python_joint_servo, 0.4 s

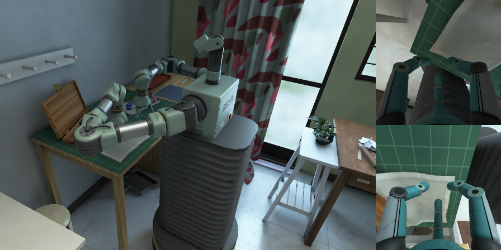R joints 94 14 -93 110 -121 105 89, 405 6 104, 0 0 -100, -90 44 0, 42, tips 0 -29 147, 25 14 147, -25 14 147. L joints 78 57 -69 133 -133 129 2, 364 257 126, 0 0 -100, 90 -44 0, 41, tips 0 29 147, 25 -14 147, -25 -14 147. Torso joints 291. Base. Camera -327 1017 817, 35 -79 -51, -89 -45 8
right.servo_j([1.634, 0.238, -1.623, 1.921, -2.106, 1.836, 1.559])
right.gripper.move(0.042)
right.move_thumb(0.000, -0.029, 0.147)
right.move_index(0.025, 0.014, 0.147)
right.move_middle(-0.025, 0.014, 0.147)
left.servo_j([1.368, 0.997, -1.197, 2.313, -2.326, 2.254, 0.032])
left.gripper.move(0.041)
left.move_thumb(0.000, 0.029, 0.147)
left.move_index(0.025, -0.014, 0.147)
left.move_middle(-0.025, -0.014, 0.147)
torso.move(0.291)
base.move(0.000, 0.000, 0.000)

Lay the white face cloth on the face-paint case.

right.servo_j([1.633, 0.186, -1.656, 1.950, -2.102, 1.792, 1.401])
right.gripper.move(0.043)
right.move_index(0.025, 0.015, 0.147)
right.move_middle(-0.025, 0.015, 0.147)
left.servo_j([1.266, 0.990, -1.166, 2.319, -2.393, 2.243, 0.293])
left.gripper.move(0.042)
